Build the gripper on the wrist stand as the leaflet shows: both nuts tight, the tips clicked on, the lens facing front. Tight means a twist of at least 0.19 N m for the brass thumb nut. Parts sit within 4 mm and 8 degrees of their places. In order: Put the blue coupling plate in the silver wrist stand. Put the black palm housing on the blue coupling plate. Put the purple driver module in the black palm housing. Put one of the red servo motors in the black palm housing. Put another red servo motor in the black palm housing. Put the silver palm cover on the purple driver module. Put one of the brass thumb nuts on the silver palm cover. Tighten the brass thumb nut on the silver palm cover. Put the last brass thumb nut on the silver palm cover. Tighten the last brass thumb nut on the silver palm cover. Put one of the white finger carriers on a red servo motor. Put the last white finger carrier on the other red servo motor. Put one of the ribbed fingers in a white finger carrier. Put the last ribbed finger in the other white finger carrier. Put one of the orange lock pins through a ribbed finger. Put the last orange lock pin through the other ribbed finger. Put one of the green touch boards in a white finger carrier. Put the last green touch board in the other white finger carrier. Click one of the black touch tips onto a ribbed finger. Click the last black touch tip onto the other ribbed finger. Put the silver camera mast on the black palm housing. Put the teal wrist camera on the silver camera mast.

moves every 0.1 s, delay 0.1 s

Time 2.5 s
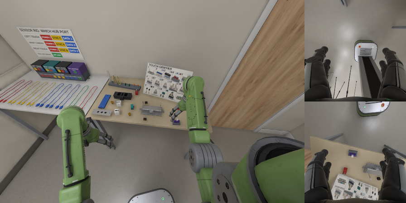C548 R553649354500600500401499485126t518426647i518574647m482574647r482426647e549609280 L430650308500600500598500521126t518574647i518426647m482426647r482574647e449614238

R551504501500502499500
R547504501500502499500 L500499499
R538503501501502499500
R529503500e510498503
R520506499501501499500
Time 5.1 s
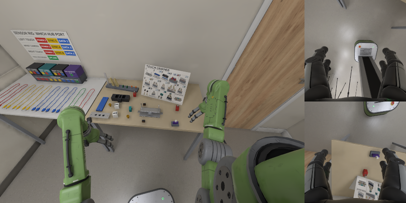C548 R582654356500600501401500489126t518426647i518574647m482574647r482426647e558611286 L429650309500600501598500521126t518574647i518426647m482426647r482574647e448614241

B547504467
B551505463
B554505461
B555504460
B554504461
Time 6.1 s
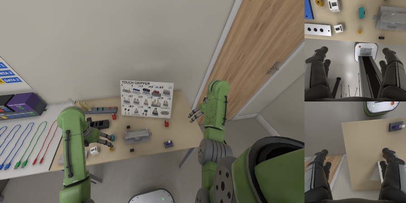C548 R583655354500600500401500489126t518426647i518574647m482574647r482426647e559610282 L430650307500600500598500521126t518574647i518426647m482426647r482574647e449614237

B521502485
B513502491
hold
hold
hold
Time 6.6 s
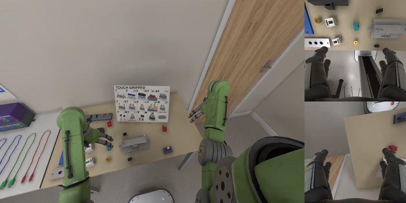C548 R583655354500600500401500489126t518426647i518574647m482574647r482426647e559610282 L430650307500600500598500521126t518574647i518426647m482426647r482574647e449614236

hold
hold
hold
hold
hold
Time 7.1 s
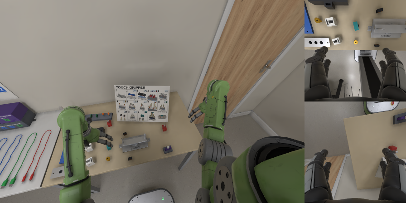C548 R582655355500600500401500489126t518426647i518574647m482574647r482426647e559611284 L430650308500600500598500521126t518574647i518426647m482426647r482574647e449614239

hold
L491499500
L480501504t500497500i500503500m500503500r500497500
L469509508t500492500i500509500m500509500r500491500
L460517511t500488500i500512500m500512500r500488500
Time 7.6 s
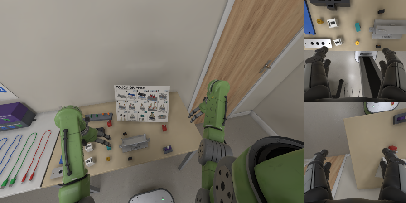C548 R582655355500600500401500489126t518426647i518574647m482574647r482426647e559611284 L425650309500600500598500521126t518573647i518427647m482427647r482573647e447614241

L456521512t500490500i500511500m500511500r500489500e485510519
L455523512t500492500i500511500m500511500r500489500e483505517
L455523511t500494500i500511500m500511500r500489500
R500499498 L455523510t500495500i500511500m500511500r500489500
L456523510502499501500t500494500i500511500m500511500r500489500
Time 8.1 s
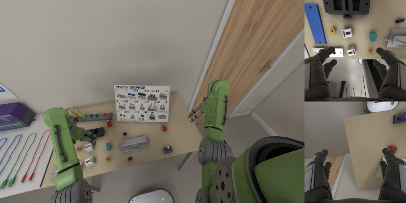C548 R582654355500600500401500489126t518426647i518574647m482574647r482426647e559610283 L403661316501600499598499521096t518557647i518445647m482445647r482555647e439618251

L456523511t500493500i500504500m500504500r500496500
L455523512t500492500i500504500m500504500r500496500
L456524512t500492500i500503500m500503500r500497500
L456524511t500497500i500511499m500511499r500489499
L457523511t500502500i500502500m500502500r500498500
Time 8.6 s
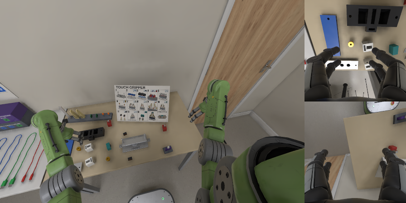C548 R582654355500600500401500489126t518426647i518574647m482574647r482426647e559610283 L379675322502600499598498522075t518546647i518455647m482455647r482545647e425621262

L459522511t500498500
L463520510
L471516507
L479513505
L486513504
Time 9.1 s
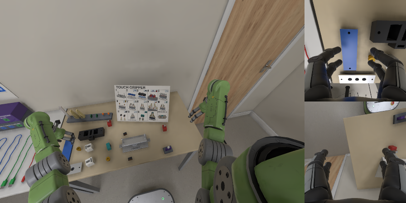C548 R583654355500600500401500489126t518426647i518574647m482574647r482426647e559610283 L359686328502600499598499522070t518543647i518458647m482458647r482542647e411616272

L491512503
L496507501
hold
L501500499
hold
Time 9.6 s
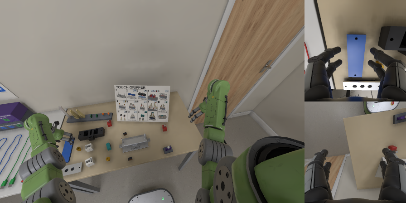C548 R583654355500600500401500489126t518426647i518574647m482574647r482426647e559610283 L354691329501600500598499522070t518543647i518457647m482457647r482543647e407614275

L502501499t500497500i500502500m500502500r500498500
L502509499i500505499m500505499r500495499
L503517500t500490499i500515498m500515498r500485498
L502519500t500497500i500504500m500504500r500496500
L501517500t500499500i500500501m500500501r500500501
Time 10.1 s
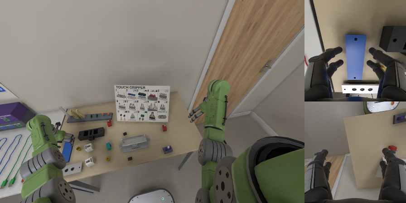C548 R583654355500600500401500489126t518426647i518574647m482574647r482426647e559610283 L354696330501600500598499522059t518539647i518464646m482464646r482536646e406615275

L501512499t500496500i500502501m500502501r500498501
L501506499i500507499m500507499r500494499
L501502499t500493499i500512498m500512498r500488498
Lt500493499i500513498m500512498r500487498
Lt500492498i500513497m500513497r500486497
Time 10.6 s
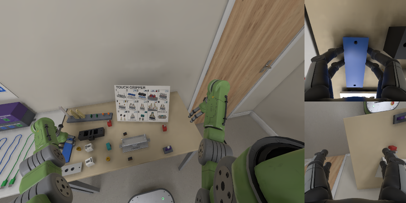C548 R583654355500600500401500489126t518426647i518574647m482574647r482426647e559610283 L354701330500600500598500522052t518534647i518466646m482466646r482534646e405614277

Lt500491498i500515497m500515497r500485497
Lt500491498i500516497m500516497r500483497
L501499498t500490498i500517496m500517496r500482496
L501495498t500489498i500519496m500519496r500481496
L501489499t500488497i500520495m500520495r500479495
L501485499t500487497i500521495m500521495r500478495
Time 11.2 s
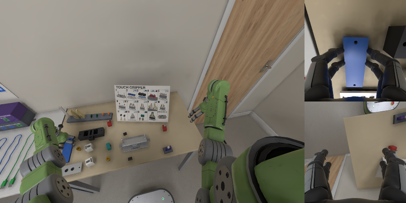C548 R583654355500600500401500489126t518426647i518574647m482574647r482426647e559610283 L354700329500600500598500522051t518534646i518467646m482467646r482534646e406614276

L501485499t500486497i500522495m500522495r500476494
L501489498t500485497i500524494m500524494r500475494
L501494499t500484496i500525493m500525493r500474493
Lt500483496i500526493m500526493r500472492
Lr500473492
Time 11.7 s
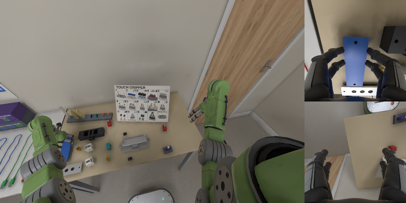C548 R583654355500600500401500489126t518426647i518574647m482574647r482426647e559610283 L354696330500600501598500522050t518533646i518467646m482467646r482533647e407615275

hold
Lt500484496i500525493m500525493r500474493
L502497498
Li500524493m500524493
L502497498499500500500
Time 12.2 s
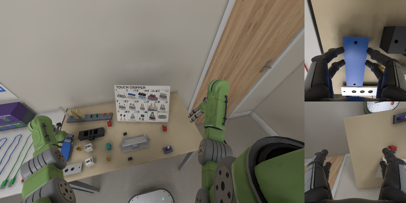C548 R583654355500600500401500489126t518426647i518574647m482574647r482426647e559610283 L354696329500600501598500522050t518533646i518467646m482467646r482533647e407615275

hold
hold
hold
L505486499500501500500
L511475499500504500500e511506494
L526470499500510501500e521514491
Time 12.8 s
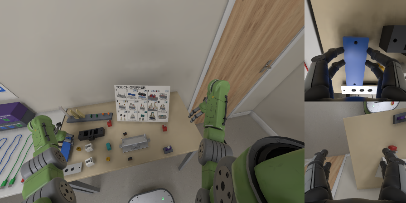C548 R583654355500600500401500489126t518426647i518574647m482574647r482426647e560610283 L355694329500600500598500521050t518533646i518467646m482467646r482533647e408615274

Re500500501 L542471500499515500500e529514489
L552476501499519500500
L554481501499521500500
L555485501498521499500
L555487501498521499500
